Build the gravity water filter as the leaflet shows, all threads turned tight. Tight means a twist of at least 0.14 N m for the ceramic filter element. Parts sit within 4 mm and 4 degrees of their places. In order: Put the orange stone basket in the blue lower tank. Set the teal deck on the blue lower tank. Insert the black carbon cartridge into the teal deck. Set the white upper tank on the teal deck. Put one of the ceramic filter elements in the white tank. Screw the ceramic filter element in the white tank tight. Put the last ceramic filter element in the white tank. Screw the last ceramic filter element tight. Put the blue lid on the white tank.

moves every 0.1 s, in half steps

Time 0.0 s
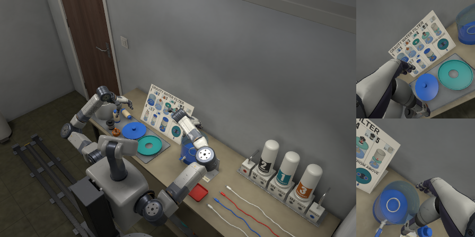C542 R517811566500600500570500571096t515488623i521606624m504606625r487607622l472604602e533766471 L411799598500600500430500429096t515512623i521394624m504394625r487393622l472396602e336804556

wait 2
Li501500500r500511501l500502501
Li502500500m501500500r500542494l502524507
Lm502500500r502564467l506554496
Li502500500r503553448l507562468
Lr502525452l504540454
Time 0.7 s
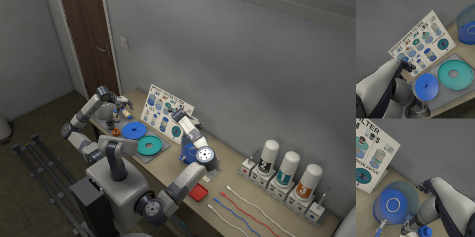C542 R517811566500600500570500571096t515488623i521606624m504606625r487607622l472604602e533766471 L411799598500600500430500429096t515512623i523395624m506394625r489456593l477448599e336804556

Ll502514464
hold
Lr500500498l501500497
R500494500 L500494500r500500499l501500498
R500482500e500482500 L500482500l501500498e500482500
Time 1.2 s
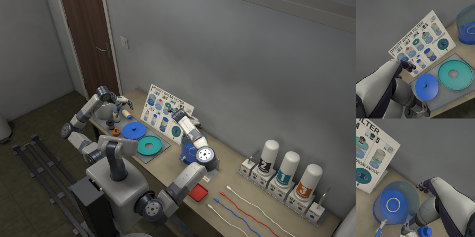C542 R517810566500600500570500571096t515488623i521606624m504606625r487607622l472604602e533765471 L411799598500600500430500429096t515512623i524395624m506394625r490460567l479462563e336804556

R500468500e500466500 L500468500e500468500
R500462500e500460500 L500464500l500500498e500464500
R499474498e500474500 L499474498e500474500
Re502488499 L500488500
Ll500499499
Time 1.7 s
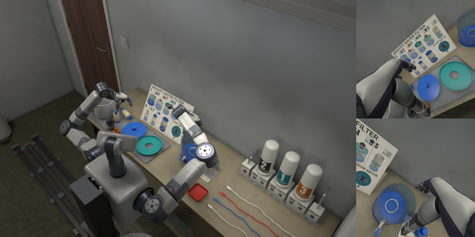C542 R517804566500600500570500571096t515488623i521606624m504606625r487607622l472604602e533759471 L411792598500600500430500429096t515512623i524395624m506394625r490460566l479462561e336797556

hold
hold
hold
hold
Le505508504
Le514518509
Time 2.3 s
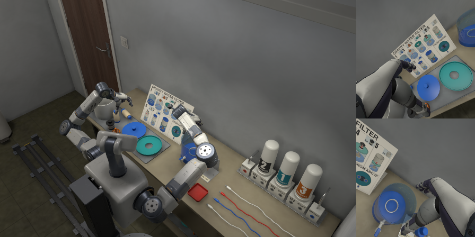C542 R517804566500600500570500571096t515488623i521606624m504606625r487607622l472604602e533759471 L411792598500600500430500429096t515512623i524395624m506394625r490460566l478461560e337797556

Le522524514
Le521526512
Le528530515
Le532534517
Le538536519
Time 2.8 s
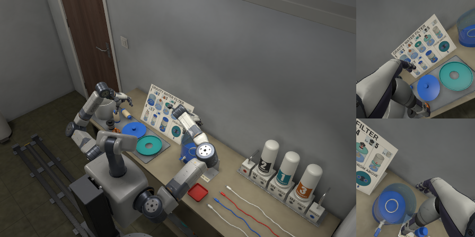C542 R517804566500600500570500571096t515488623i521606624m504606625r487607622l472604602e533759471 L411792598500600500430500429096t515512623i524395624m506394625r490460566l478461560e343805560

Le540536518
Le546532519
hold
hold
hold
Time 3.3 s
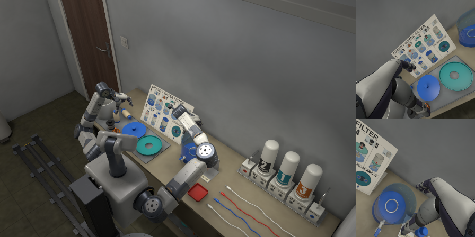C542 R517804566500600500570500571096t515488623i521606624m504606625r487607622l472604602e533759471 L411792598500600500430500429096t515512623i524395624m506394625r490460566l478461560e351811563

R500498497 L498500501500502500500t500499500i500501500m500501500
R507494485500498500500 L495500504500508500500t500488501i500515501m500512500
R512490469500494500500 L491500509500516500500e488496494
R521480443500490500500 L483500514500530500500t500486501i500513500m500512500e475486489
R526472420500488500500 L477500519500540500500t500488500i500511500m500512500e464474484
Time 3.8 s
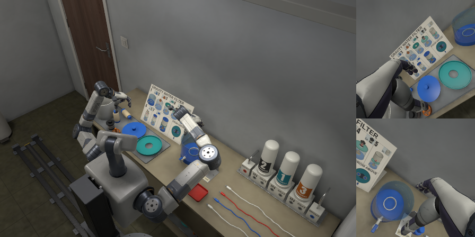C542 R519802560500600500568500574096t515488623i521606624m504606625r487607622l472604602e537757465 L410793600500600500422500437077t515500624i524410625m506406625r490460566l478461560e349810562

R533464399500486500500 L472500525500550500500t500487500i500512500m500512500e458462483
R537460387500482500500 L469498529500558500500t500487500i500512500m500512500e459450485
R539462383498482501500 L468502531500560500500t500488500i500512500m500512500e471452491
R540460385498482501500 L466506532502560499500t500490500i500512500m500512500e484456499
R540460385498482501500 L466522532502560499500t500491500i500505500m500512500
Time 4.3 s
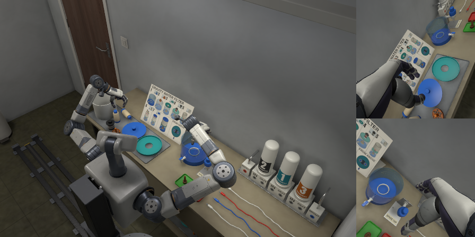C542 R528792533500600501557499582096t515488623i521606624m504606625r487607622l472604602e551755437 L402793607500600500402500481041t515482624i524427625m506424625r490460566l478461560e341799559

R540460385498480501500 L466536532500560500500t500491500i500505500m500505500
R539458383498480501500 L466556532500560500500t500497500i500503500m500505500
R537462387500482500500 L468572531501558502500t500497500e504478505
R536464395499484498500 L469594529501558502500t500493498i499504499m500505498r500500499l501500499e515502511
R532468408497486500500 L471612531500556500500t500498500i500501500m500501500l501500500e526516518
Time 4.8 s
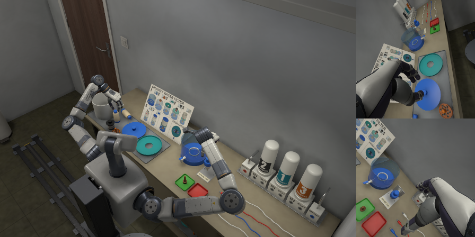C542 R538782504500600501543499590096t515488623i521606624m504606625r487607622l472604602e555760407 L393808615500600500405500532025t515474624i524433625m506433625r490460566l479461560e341793561

R524476431498488501500 L471626531500556500500t501492498i499504499m500504499l500500499e531526519
R516484454498492501500 L471626528500554500500t500502501i500499501m501499501l500500501e537528520
R510492476 L471628528501554502500i500499500l500500501e548532525
L473626527501552502500r500500501l501500500e555530529
R500498500500500500500 L474618526503548500500m500499500e558530529
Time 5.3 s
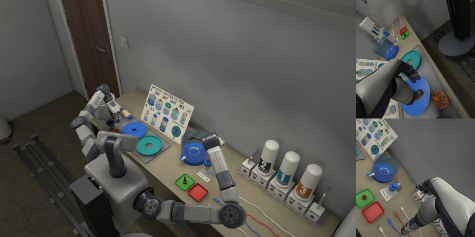C542 R542779493500600500537500593096t515488623i521606624m504606625r487607622l472604602e554762396 L386840622500600499430501571024t515472624i523434625m507433625r490460566l479461560e352800567

L478604524503542500500e559522527
R500500500 L482578516501534502500e552516521
L488552511501524502500e540506518
L495526506501512502500
hold
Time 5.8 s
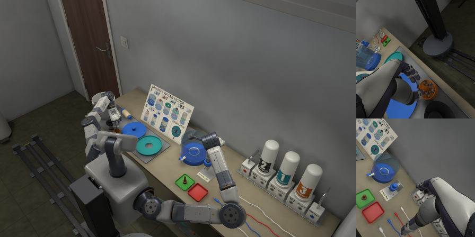C542 R542779493500600500537500593096t515488623i521606624m504606625r487607622l472604602e554762396 L382858626500600500451500587024t515473625i523434625m507433625r490460566l479461560e363804571

hold
L499500498500500500500
hold
L500508500
L500522500
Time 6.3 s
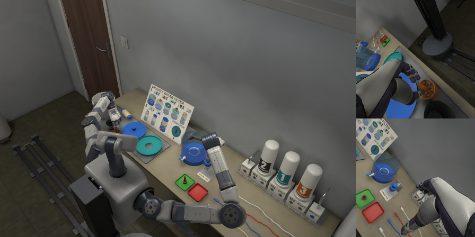C542 R542779493500600500537500593096t515488623i521606624m504606625r487607622l472604602e554762396 L382858626500600500451500587024t515473625i523434625m507433625r490460566l479461560e363804571

L499534498
L499536498
L499528498
L500514500
hold
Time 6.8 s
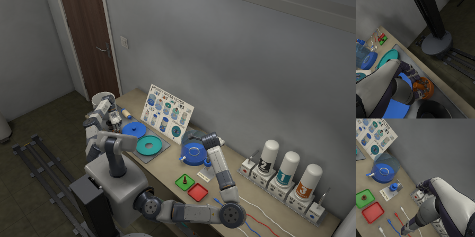C542 R542779493500600500537500593096t515488623i521606624m504606625r487607622l472604602e554762396 L382865626500600500451500587024t515473625i523434625m507433625r490460566l479461560e365807571

hold
L500500500
Lt500494500i500504500m500504500
Lm500505500
Li500504500
Lt500495500i500504500m500505500
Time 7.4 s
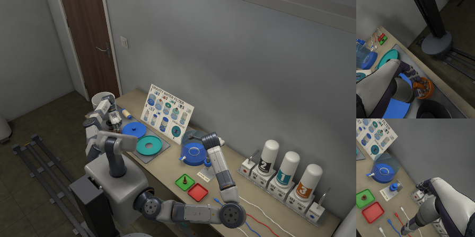C542 R542779493500600500537500593096t515488623i521606624m504606625r487607622l472604602e554762396 L382865626500600500451500587015t515468625i523437625m507437625r490460566l479461560e365807571

Lt500495500i500504500m500505500
Lt500495500i500504500m500505500
Li500505500m500505500
Lt500500499i500504500m500500499
Li500505500
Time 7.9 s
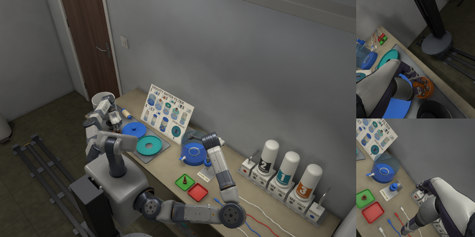C542 R542779493500600500537500593096t515488623i521606624m504606625r487607622l472604602e554762396 L382865626500600500451500587008t515465625i524443626m507441626r490460566l479461560e365807571

Lt500494499i500501500m500503499
Lt501489498i499502499m499506499r500500498l500500499
Lt501487497r500500497l500500497
L500498500i499503499m499506498
L502484499i499504498m500507497r500500497
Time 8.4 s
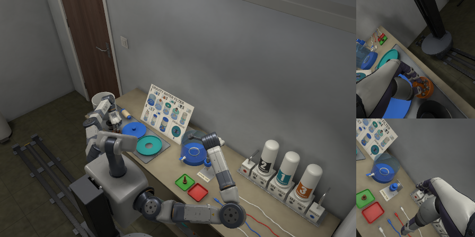C542 R542779493500600500537500593096t515488623i521606624m504606625r487607622l472604602e554762396 L382865626500600500451500587006t516463625i523443626m506441626r490460564l479461557e365807571

L508468497r500500497l501499497
L532452489500494500500i499505498
L561444478500490500500r500500497
L591444466500486500500t500489496m500508496r500499497l500500498
L611452459500482500500t500487496l500500498
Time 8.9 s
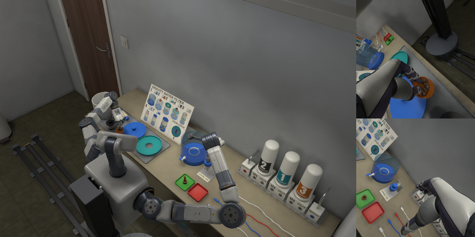C542 R542779493500600500537500593096t515488623i521606624m504606625r487607622l472604602e554762396 L393854622499600500446499584005t516463625i523444625m506442626r490460560l479460554e359805569

L620458455499480498500i499505498m499509496r500499497l500500498e489498495
L623458455499480498500l500499498
L623456455500480497500r500499498
L622458457500480497500t499487495
L622458457499480498500
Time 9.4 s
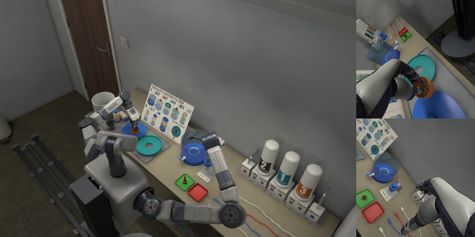C542 R542779493500600500537500593096t515488623i521606624m504606625r487607622l472604602e554762396 L423843611500600501432499574005t516463625i523444625m506442626r490459557l478459551e360806570

L622458457499480498500r499498499l500499499
L622458457500480500500
L622458457500480500500
L622458457500480500500e564502518
L622458457499480498500
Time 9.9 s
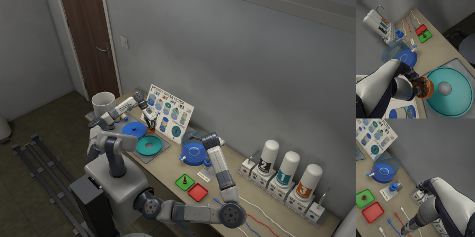C542 R542779493500600500537500593096t515488623i521606624m504606625r487607622l472604602e554762396 L454833600499600500421499561005t516463624i523444625m506442626r490457556l478458550e374809574

L622458454499480498500
L620458455502480499500
L620458458502480499500
L622458457500480500500
L622460457499480498500
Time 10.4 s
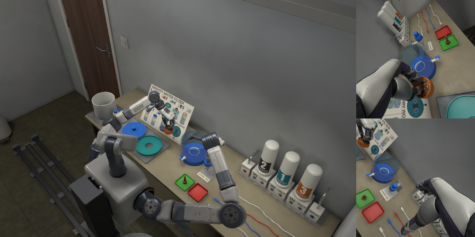C542 R542779493500600500537500593096t515488623i521606624m504606625r487607622l472604602e554762396 L485822589499600500411499546005t516463624i523444625m506442626r490457556l478458550e397808576

L620462455502480499500t498488496m500509496
L623468455502480499500
L625474454502480499500
L614492457500482500500e588478478
L599508463499484498500
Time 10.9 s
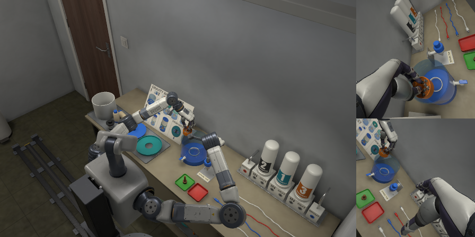C542 R542779493500600500537500593096t515488623i521606624m504606625r487607622l472604602e554762396 L515816577499600500405499531005t515463625i523444625m506442626r490457556l478458550e422802573

L567526476500490497500
L533534488502494499500
L509528499
hold
Li500504499m500510495
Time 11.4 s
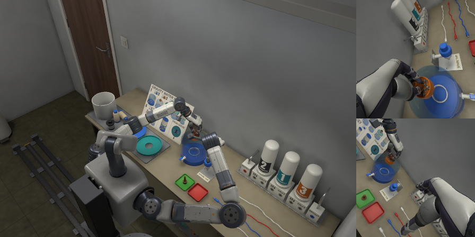C542 R542779493500600500537500593096t515488623i521606624m504606625r487607622l472604602e554762396 L525821574499600500403499525005t515463625i523444625m506442626r490457556l478458550e428803570

hold
hold
L497516500500500497500
L497534500503500493500
L496554498503500493500
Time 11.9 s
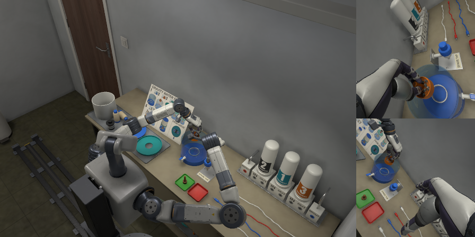C542 R542779493500600500537500593096t515488623i521606624m504606625r487607622l472604602e554762396 L525824574502600501403501525005t515463625i524445625m507442626r490457556l478458550e426806570

L496566498503500493500
L497582500
L500592500
L500596500
L500590500
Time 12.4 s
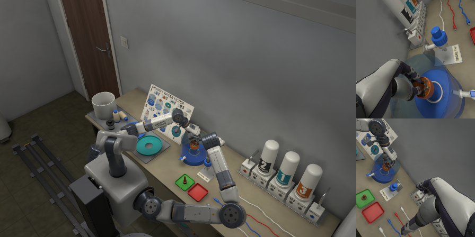C542 R542779493500600500537500593096t515488623i521606624m504606625r487607622l472604602e554762396 L524845574504600502403504526005t515463625i524445625m507442626r490457556l478458550e422817568

L500570500
L499548498
L499530498
L500522500
L500512500
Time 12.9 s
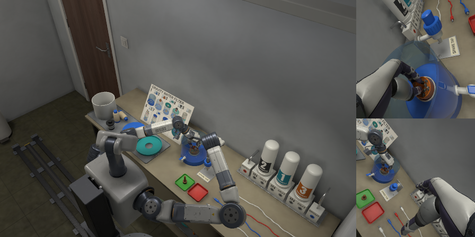C542 R542779493500600500537500593096t515488623i521606624m504606625r487607622l472604602e554762396 L524857574504600502403504525005t515463625i524445625m507442626r490457556l478458550e420823566

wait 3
Lt499494499i499501500m500505498
Lt499500500i500501500m500501500
Lt500502500i500498500m500498500
Lt500504500i500496500m500496500
Lt500509499i501490500m500491499r500501502l500501501
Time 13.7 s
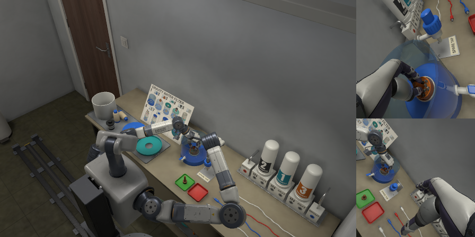C542 R542779493500600500537500593096t515488623i521606624m504606625r487607622l472604602e554762396 L524858573504600502403504525009t515466625i524443625m507440626r490457556l478458550e420823565

Li500489500m500491499r501504504l501502505
Lt500505500i500493500m500496500r500501505l500502504
Lt500501500i499498500r500501503l501502506
L500490500r500499505e499490506
L501472502l501501504e500482510
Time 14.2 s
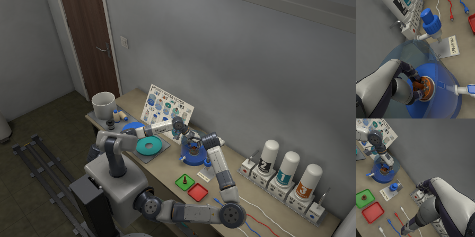C542 R542779493500600500537500593096t515488623i521606624m504606625r487607622l472604602e554762396 L524858573504600502403504525024t515473625i524434625m507433626r490459561l478461557e420823566

L498442501
L494414502r500500502
L477392506t500512500i500488500m500488500
L454384511499500498500t500524500i500476500m500477500
L421406520t500526500i500474500m500474500r500501501
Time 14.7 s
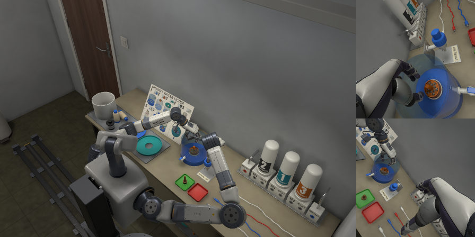C542 R542779493500600500537500593096t515488623i521606624m504606625r487607622l472604602e554762396 L520836575505600502403504525043t515482625i524424626m507423626r490459565l479461559e418814571

L391442527497500500500
L373488532496500498500
L369524533
L376554530497502500500e370516495
L385576529497502500500e376514486
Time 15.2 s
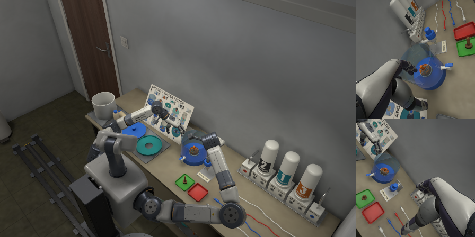C542 R542779493500600500537500593096t515488623i521606624m504606625r487607622l472604602e554762396 L490833582507600501404507525079t515500625i524406625m507406626r490460566l479461559e390815574

L396592526497500500500
L406600523497500500500
L413602523497500500500
L422594519497500500500
L436580517
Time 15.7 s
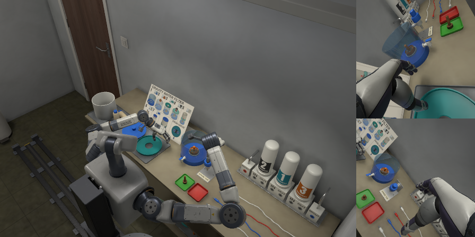C542 R542779493500600500537500593096t515488623i521606624m504606625r487607622l472604602e554762396 L467857588508600498404508525079t515500625i524406625m507406626r490460566l479461559e365818567

L454558511
L473536507500500500500
L488516501
hold
hold
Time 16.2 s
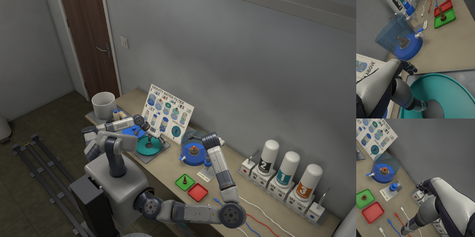C542 R542779493500600500537500593096t515488623i521606624m504606625r487607622l472604602e554762396 L460866590508600498404508525079t515500625i524406625m507406626r490460566l479461559e360818565

L501516502
L501532502
L500542500
L500536500
L500522500
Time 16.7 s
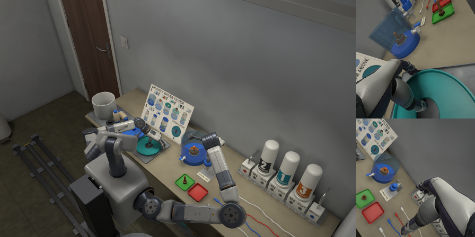C542 R542779493500600500537500593096t515488623i521606624m504606625r487607622l472604602e554762396 L460873590508600498404508526079t515500625i524406625m507406626r490460566l479461559e361821564

hold
hold
Lt500496500i500505500m499504500
hold
Lt500496500i500505500m500505500
Lt500496500i500505500m500505500
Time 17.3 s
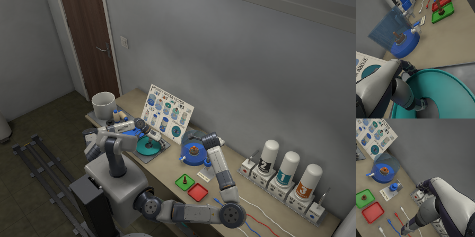C542 R542779493500600500537500593096t515488623i521606624m504606625r487607622l472604602e554762396 L460874590508600498404508525070t515496625i524411625m506410626r490460566l479461559e361821564

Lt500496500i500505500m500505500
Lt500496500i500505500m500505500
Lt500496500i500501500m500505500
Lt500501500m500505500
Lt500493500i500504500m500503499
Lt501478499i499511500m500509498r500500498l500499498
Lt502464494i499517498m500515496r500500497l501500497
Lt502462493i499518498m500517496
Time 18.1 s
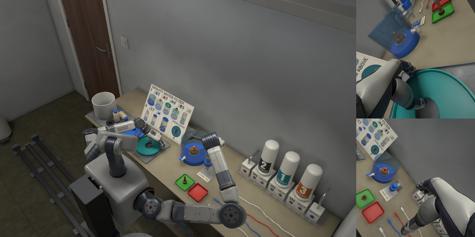C542 R542779493500600500537500593096t515488623i521606624m504606625r487607622l472604602e554762396 L460874590508600498404508525061t515492625i524416625m506416625r490460564l479461558e361821564

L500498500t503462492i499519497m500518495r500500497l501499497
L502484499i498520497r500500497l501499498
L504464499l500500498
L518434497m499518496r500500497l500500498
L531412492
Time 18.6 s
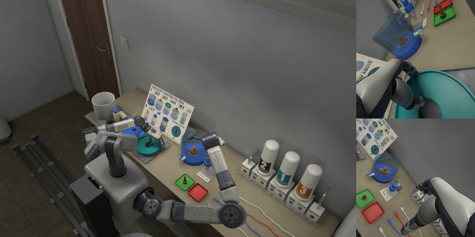C542 R542779493500600500537500593096t515488623i521606624m504606625r487607622l472604602e554762396 L461867590508600498404508525049t515485624i524421625m506421624r490460560l479461554e361819565

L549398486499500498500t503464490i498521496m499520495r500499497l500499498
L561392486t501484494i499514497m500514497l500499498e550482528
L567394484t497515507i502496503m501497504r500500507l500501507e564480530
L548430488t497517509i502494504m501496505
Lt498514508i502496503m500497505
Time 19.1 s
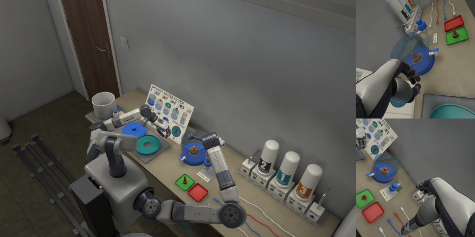C542 R542779493500600500537500593096t515488623i521606624m504606625r487607622l472604602e554762396 L475842586508600498404508525012t516463622i523436625m506436624r491460563l479461558e373815571

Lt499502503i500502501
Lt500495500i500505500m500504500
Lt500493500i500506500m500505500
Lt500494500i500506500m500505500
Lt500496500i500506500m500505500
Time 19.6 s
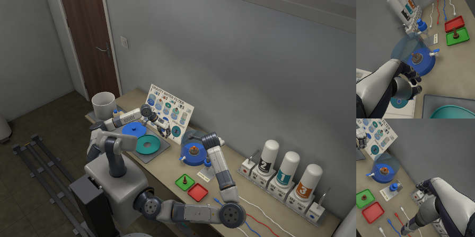C542 R542779493500600500537500593096t515488623i521606624m504606625r487607622l472604602e554762396 L475842586508600498404509525004t515461625i524441626m506441625r490460566l479461560e374815571

Lt500501500i500499500m500498500
L498502501500498500500t500519500i500485500m500485500
L495506504500496500500t500531500i500474500m500474500
L492510506500494500500t500537500i500467500m500472501
L490514507500492500500t500526499i500476499m500476499
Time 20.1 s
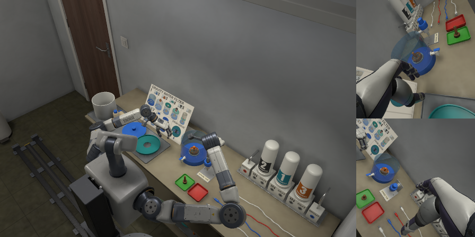C542 R542779493500600500537500593096t515488623i521606624m504606625r487607622l472604602e554762396 L474843587508600498403509523051t515486625i524420626m506420626r490460566l479461560e372815571

L487518509500490500500m500486499
L484522512500488500500m500493499
L479526515500484500500m500498500
L476528515500482500500
L474532519500480500500
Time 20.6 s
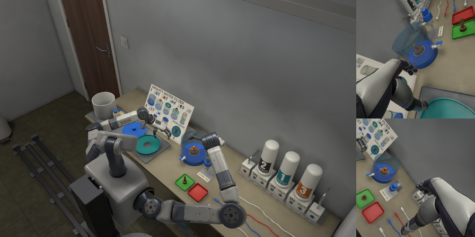C542 R542779493500600500537500593096t515488623i521606624m504606625r487607622l472604602e554762396 L470849590508600499401508511079t515500624i524407625m506406625r490460566l479461560e366815569

L472536520500478500500
L471538521500476500500
L471538521500478500500
L472536520500478500500
L476532518500480500500
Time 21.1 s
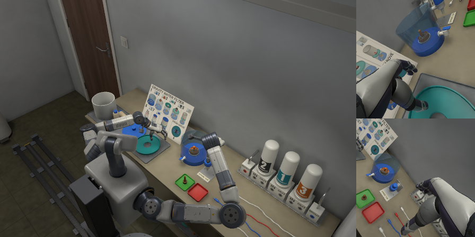C542 R542779493500600500537500593096t515488623i521606624m504606625r487607622l472604602e554762396 L463858595509600500401509492079t515500624i524407625m506406625r490460566l479461560e358815566

L479528515500482500500
L482524513500484500500
L483522510500488500500
L485518511503490500500
L489514508501492502500
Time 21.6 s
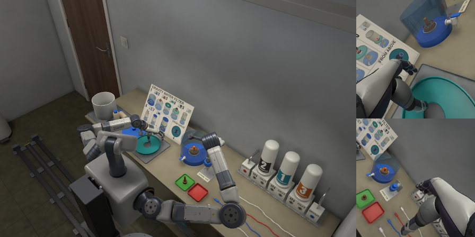C542 R542779493500600500537500593096t515488623i521606624m504606625r487607622l472604602e554762396 L458864598508600502403509479079t515500624i524407625m506406625r490460566l479461560e354814564

L494510505500494500500
hold
hold
hold
L498510501
